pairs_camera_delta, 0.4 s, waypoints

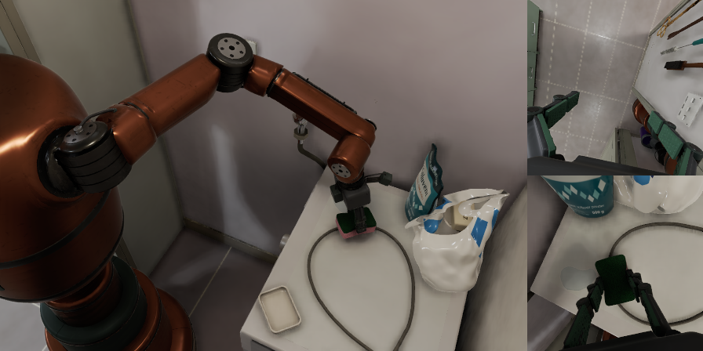R 248 113 1230, 23 57 79, 26 75 -61, 50. L -991 -678 1329, 1 63 77, 90 33 -28, 138. Camera 1944, -1 -63 -77

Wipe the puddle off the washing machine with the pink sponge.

R: position x=-20 y=-65 z=+53 rotation rx=+0.1 ry=-19.4 rz=-23.6 grip=-1 | L: position x=+1 y=+0 z=+0
